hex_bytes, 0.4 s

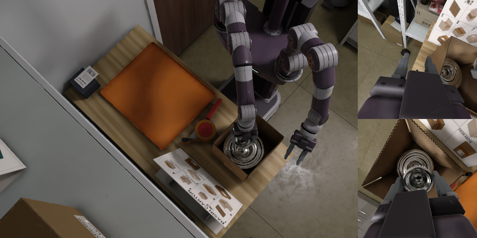R 182 1566 390, 2 96 -27, -100 0 -9, 79. L 386 1553 300, -37 65 -66, -88 -1 48, 45. Base. Camera 2649, -6 95 30, 100 7 0

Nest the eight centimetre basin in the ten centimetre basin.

719770C417FE8007B6450801800801800800800867800800800
